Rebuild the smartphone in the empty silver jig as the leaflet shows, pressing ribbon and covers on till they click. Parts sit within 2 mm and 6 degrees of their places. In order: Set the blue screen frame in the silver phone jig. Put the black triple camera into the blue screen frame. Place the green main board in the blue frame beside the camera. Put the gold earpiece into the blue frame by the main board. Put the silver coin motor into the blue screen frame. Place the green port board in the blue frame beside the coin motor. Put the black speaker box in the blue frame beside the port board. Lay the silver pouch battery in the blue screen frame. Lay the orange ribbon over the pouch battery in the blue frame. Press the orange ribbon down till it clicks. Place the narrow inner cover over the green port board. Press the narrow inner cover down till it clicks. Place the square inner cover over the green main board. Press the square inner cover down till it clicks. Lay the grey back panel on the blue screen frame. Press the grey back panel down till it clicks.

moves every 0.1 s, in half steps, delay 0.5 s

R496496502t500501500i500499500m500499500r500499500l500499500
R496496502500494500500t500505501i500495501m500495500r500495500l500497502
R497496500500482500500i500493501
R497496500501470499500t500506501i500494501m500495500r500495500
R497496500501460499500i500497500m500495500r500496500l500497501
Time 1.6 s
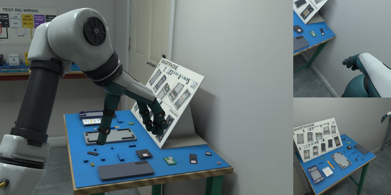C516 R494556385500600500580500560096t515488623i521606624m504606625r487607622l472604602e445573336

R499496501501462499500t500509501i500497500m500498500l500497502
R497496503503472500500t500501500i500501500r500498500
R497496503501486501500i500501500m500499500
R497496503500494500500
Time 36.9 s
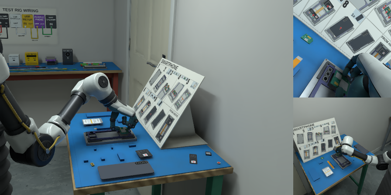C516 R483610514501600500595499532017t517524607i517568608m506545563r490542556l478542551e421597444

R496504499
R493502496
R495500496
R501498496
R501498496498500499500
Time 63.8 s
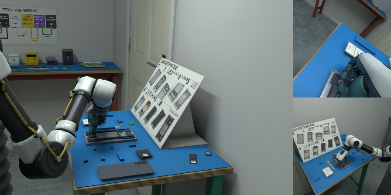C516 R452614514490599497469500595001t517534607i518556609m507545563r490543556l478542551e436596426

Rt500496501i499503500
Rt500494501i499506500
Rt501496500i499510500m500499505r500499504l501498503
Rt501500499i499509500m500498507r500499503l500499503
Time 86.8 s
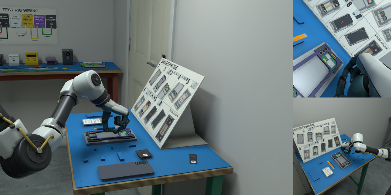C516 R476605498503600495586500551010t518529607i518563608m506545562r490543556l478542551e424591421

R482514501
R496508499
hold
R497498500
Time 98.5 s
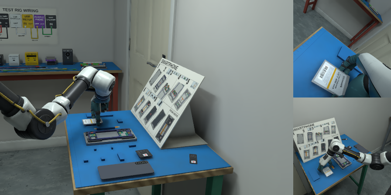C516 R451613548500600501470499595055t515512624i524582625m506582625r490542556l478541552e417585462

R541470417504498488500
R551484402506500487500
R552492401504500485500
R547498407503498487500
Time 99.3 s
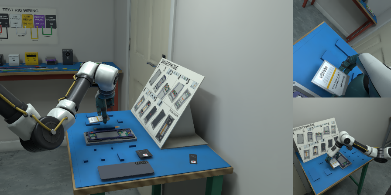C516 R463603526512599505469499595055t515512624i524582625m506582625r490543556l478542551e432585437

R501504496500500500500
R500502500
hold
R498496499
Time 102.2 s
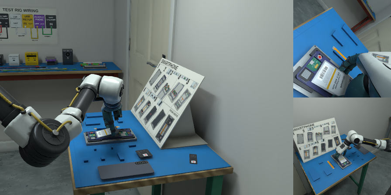C516 R471609512517598506470499595054t515512625i524581625m506581625r490543556l478542551e440578416

R498498499t501511499i499496500m500495499
R498500499t500503500i500499500m500498500
R497502500497500500500t500499500i500501500m500501500
Rt500497500i500503500m500503500
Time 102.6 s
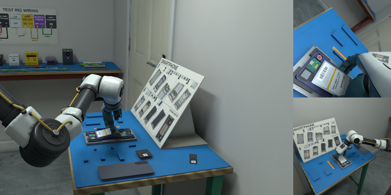C516 R471609512516598506470499595055t514512625i524581625m506581625r490543556l478542551e440578416

Rt500495500i500506500m500505500
Rt500493500i501510500m500507500r500499502l500499501
Rt500495500i501510500r500498506l501498505
Rr500499504l500499504
Ri499500500r500499506l501498504
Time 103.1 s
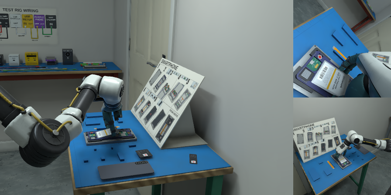C516 R471609512516598506470500595057t515510625i523582625m506583625r490543556l478542551e440578417

Ri500498500r500499505l501498503
R498492499i500498500l501499503
R498490499
R498486496r500500501
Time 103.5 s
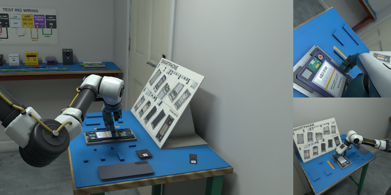C516 R471610512516599505470500595072t514504625i524592625m506589625r490541560l478540554e440579417

R499486494l500501501
R499488494
R498490496
hold
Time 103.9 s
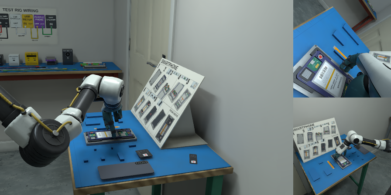C516 R471609512516599505470500595072t514503625i524590625m506590625r490540565l479538558e440578417

hold
hold
Ri499501501m500499500
Rt500496500i497505501m499484495
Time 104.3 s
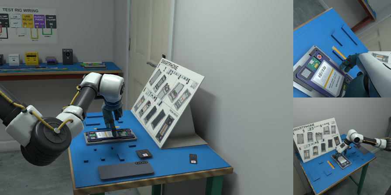C516 R471607511516599505470500595072t514503625i524590625m506590625r490540566l479539559e442576415

Rt501491500i495510500m499463478
Rt501487499i494512498m500460461
Rt500489498i494509497m500474459
Ri498505499m501491477
Ri498502499m501497492
Rt500499500m500499495
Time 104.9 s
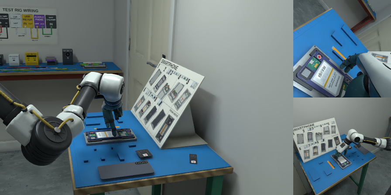C516 R471607511516599505470500595071t514501625i522594626m506578622r490540566l479539559e442576415

Ri499500500
hold
hold
hold
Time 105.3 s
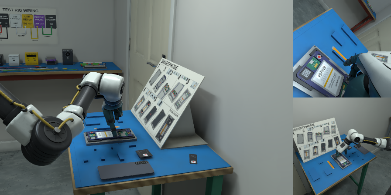C516 R471607511516599505470500595072t515488623i516606624m506544579r490540566l479539559e442576415

hold
hold
hold
R500486510500500503500t500502501i500496502
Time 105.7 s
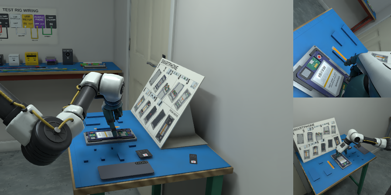C516 R471607511516599505470500595072t515488623i515606623m506543575r490540566l479539559e442576415

R501478527499500507500t500512502i500482499
R507480558495500516500t500512501i500484500
R510486583490500525500t500513501i500490497
R508494589490500528500i501489484
R507502578491500527500i501489484
R507508568493500525500t500500497i501491488
R504520555494498521500t500504493i501491497
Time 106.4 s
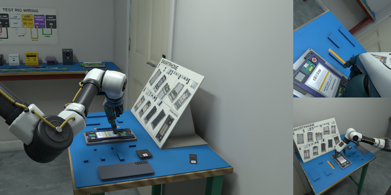C516 R472604517510599504470499595056t515496624i515590624m506543575r490540566l479539559e440578426

R503530541495500516500t501510485i502489500
R499526520497500507500t501511484i501495500
R499516504499500502500t501510488i501496499
Rt501509495i500498500
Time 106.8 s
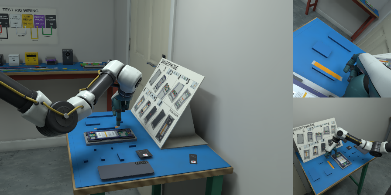C516 R474605535488599497470500595041t515504625i516577608m506543575r490540566l479539559e437573456

R497498497t501511499i500498500
Rt500501499i500498499m500500499
Rt500498500i500499500
Rt500502500
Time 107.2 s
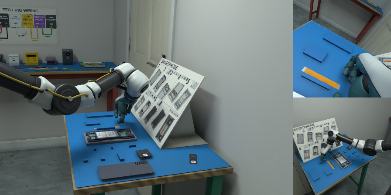C516 R474611540480598493469500595024t516517608i518568608m506543575r490540566l479539559e436565467

Rt500503500m500500501
Rt501505500
R497498497t500501499i500498499m500501500
R493506497i500499500
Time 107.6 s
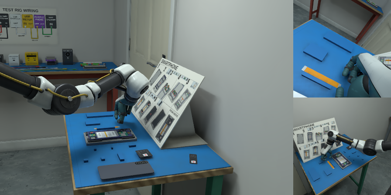C516 R474611540480598493469500595017t517523606i518565607m506543574r490540566l479539559e436566467

R491516495t500502499i500497499m500500499
R490522497t500502500i499501500m500500501
R494522498t500501501m500500501
R497518497i500502500
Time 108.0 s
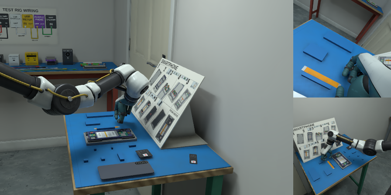C516 R474612540481598494469500595012t517527606i518565608m506543574r490540566l479539559e436566466

R498510499
hold
R497498497
hold
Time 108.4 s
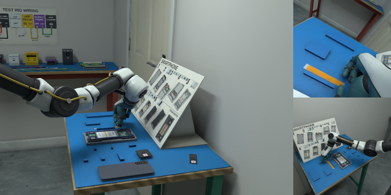C516 R473617540480598493469500595011t517528606i517565608m506543574r490540566l479539559e435567466

hold
R497500497t500505500i500495500
hold
R496500499i500495500
Ri500495500
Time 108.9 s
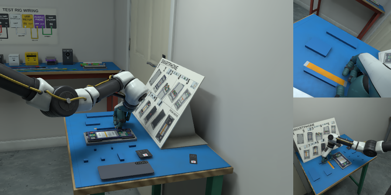C516 R473618540481598494469500595011t517528606i518566608m506544574r490540566l479539559e434567466

Rt500502500
Rt500502500i500497500
Rt500503500
Rt500504500
Rt500501499i500498499
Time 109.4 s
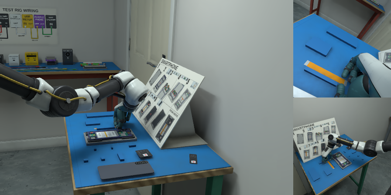C516 R473619539481598493469500595005t517532606i518560608m506543574r490540566l479539559e434567466

Rt501503498i501496498m500500498r500500498l500500499
Rt501504498i501494497m500500497r500500497l501500497
Rm500500497
Rt500505498m500500497r500500497l501501497
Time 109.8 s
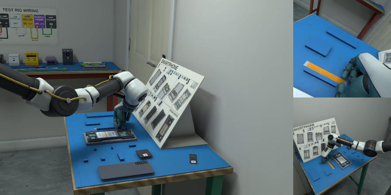C516 R473618540481598494469500595002t517534606i518559608m506543574r490540566l479539559e434567467

Rm500500497r500500497
Rm500500497l500500498
Rm500500497r500500497l500500498
hold
Rm500500497r500501497l500501498
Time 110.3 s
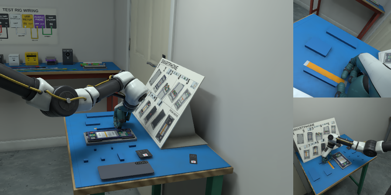C516 R473619540481598494469500595002t518534606i518558608m506544571r490540563l479539556e434567467

hold
Rt500506497i501493497m500500497l500501498
Rt501507497i502492497m500501498r500501499
Ri502492496l500501499
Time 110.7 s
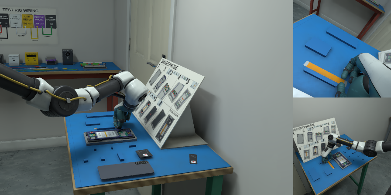C516 R473619540481598494469500595002t517534606i518558608m506544567r490540559l479540554e434567466

Rt501508497m500501499r500501499
Ri501492496r499501499
hold
hold
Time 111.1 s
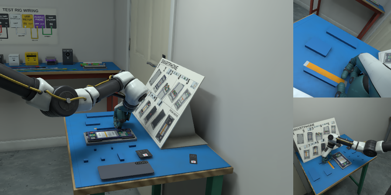C516 R473619540481598494469500595002t517534606i518558608m506544564r490541557l478541551e434567466

R495488496
R495476496
R497462497t500507496i500493496r500501500
R498456499t500504498i500496498
R496468499t500503498i500497499m500500501r500500501l501499501
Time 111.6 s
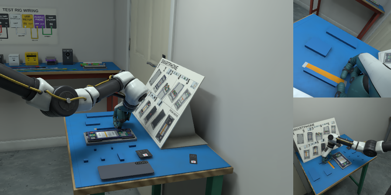C516 R473619540481598494469500595002t518534606i519558608m506545563r490543556l478542551e434567466

R496486499m500500502r500499502l501499502
Rm500499503
Rr500499502
Ri500497498m500500502l500500501
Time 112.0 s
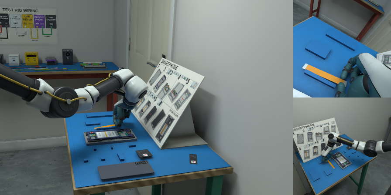C516 R473613540481598494469500595003t518534607i519557608m506545563r490543556l478542551e435568465

R498492499
R498486499m500500501r500500501l500499501
R497470497
R497456487499500502500
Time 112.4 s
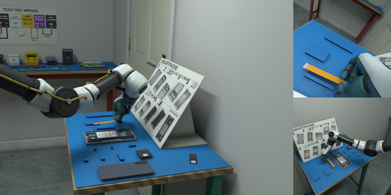C516 R473611540481598494469500595002t517534606i519557608m506544565r490542558l479541553e435567465

R503452451492500504500
R511462414488500506500
R513490398487500507500r500500499
R512520402487500507500t501504498i501496498m500500499l501501499
